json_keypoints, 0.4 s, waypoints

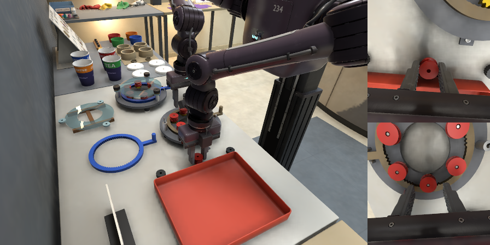R 404 -64 84, 0 -1 -100, 100 0 0, 47. L 463 161 29, 0 0 -100, -100 0 0, 31. Base. Camera 719 587 519, -35 -73 -59, -90 43 1
{"right": {"points": [404.0, -63.5, 204.4, 370.3, -64.1, 84.4, 437.8, -64.3, 84.4]}, "left": {"points": [462.8, 161.3, 148.8, 437.3, 161.0, 28.8, 488.0, 161.2, 28.7]}, "base": [0.0, 0.0, 0.000]}

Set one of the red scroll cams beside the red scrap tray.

{"right": {"points": [403.2, -64.0, 179.9, 369.6, -64.6, 59.9, 437.0, -64.7, 59.9]}, "left": {"points": [462.6, 161.8, 134.6, 444.4, 161.6, 14.6, 480.6, 161.8, 14.6]}, "base": [-0.2, -0.1, 0.000]}
